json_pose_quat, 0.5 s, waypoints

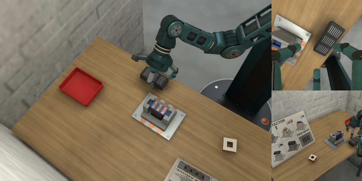R 461 -296 116, 1 0 -100, -99 -14 -1, 84, tips 0 -50 153, 44 26 152, -43 25 152. Base. Camera 881 36 1047, -30 -34 -89, -68 73 -5
{"arm": {"position": [0.461, -0.296, 0.116], "rotation": [0.004, -0.756, 0.655, -0.006], "gripper": 0.084, "thumb": [0.000, -0.050, 0.153], "index": [0.044, 0.026, 0.152], "middle": [-0.043, 0.025, 0.152]}, "base": [0.000, 0.000, 0.000]}

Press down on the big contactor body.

{"arm": {"position": [0.535, -0.215, 0.115], "rotation": [-0.003, -0.755, 0.655, -0.002], "gripper": 0.075, "thumb": [0.000, -0.046, 0.153], "index": [0.040, 0.023, 0.152], "middle": [-0.040, 0.023, 0.152]}}
